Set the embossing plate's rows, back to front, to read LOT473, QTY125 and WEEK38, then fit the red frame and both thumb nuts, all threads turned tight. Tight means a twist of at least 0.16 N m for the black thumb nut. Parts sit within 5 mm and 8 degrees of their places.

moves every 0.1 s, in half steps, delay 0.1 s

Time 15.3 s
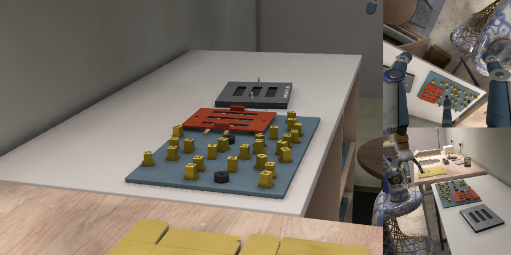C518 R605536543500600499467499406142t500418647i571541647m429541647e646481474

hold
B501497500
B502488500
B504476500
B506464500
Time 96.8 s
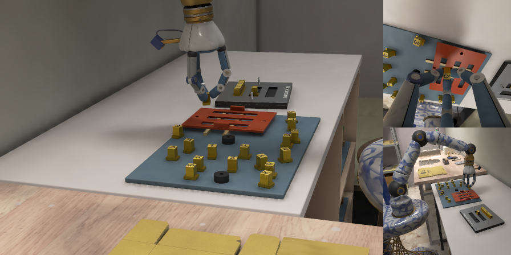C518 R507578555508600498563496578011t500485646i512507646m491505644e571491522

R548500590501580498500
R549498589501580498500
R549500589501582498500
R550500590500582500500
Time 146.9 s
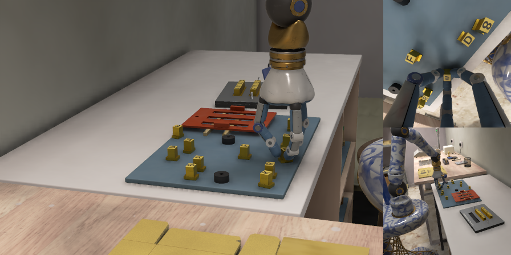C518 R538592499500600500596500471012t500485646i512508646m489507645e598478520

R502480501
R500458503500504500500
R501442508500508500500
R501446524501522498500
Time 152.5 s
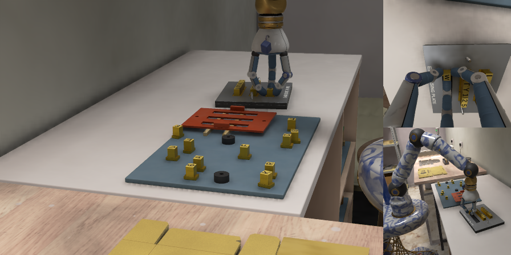C518 R545591605499600496428502569017t500482646i515508646m487507645e583488548

R500500500m497502500
Ri502501500m497502501
Rt500499500i501501500m497502501
R500496500i501501500
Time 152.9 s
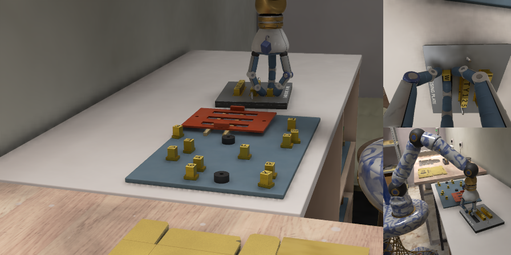C518 R545591605499600496428502569023t500480646i517509647m484509646e583488548

R500488500
R500472497500498500500i500501500
R501452493500494500500m499501501
R502448476500484500500
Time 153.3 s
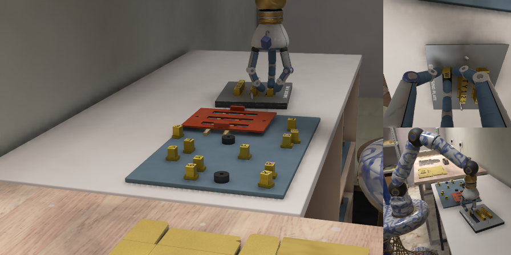C518 R545587605499600496427502568025t500479646i518510647m483510646e584488547

R503460456500468500500
R503478430500452500500
R504490410501438498500
R505496396503430500500
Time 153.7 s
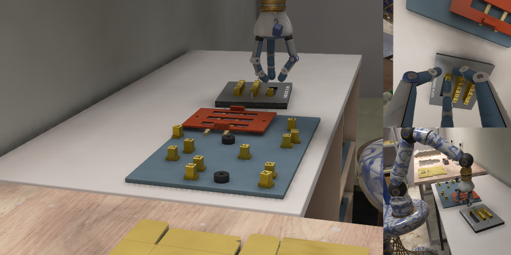C518 R545580594500600497412502547026t500479646i518510647m482511647e591483541

R506500389502424501500
R507500387500422500500
R505500386500422500500
R506498389500424500500
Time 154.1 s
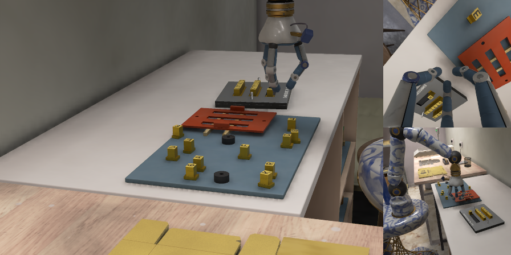C518 R546580571501600499400501494026t500479646i518510647m482511647e602478532

R507498390500424500500
R507502400500430500500
R504508416499442502500
R502514437499456502500
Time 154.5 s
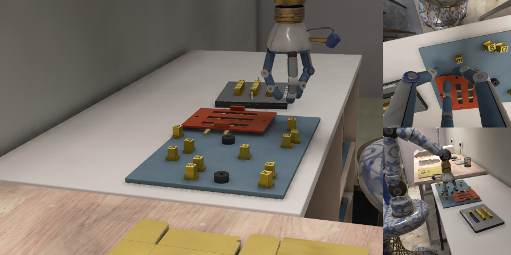C518 R548580549501600501416501445026t500479646i518510647m482511647e612475526

R502522463497474500500
R501520480497488500500
R501514493
R500508500500500500500
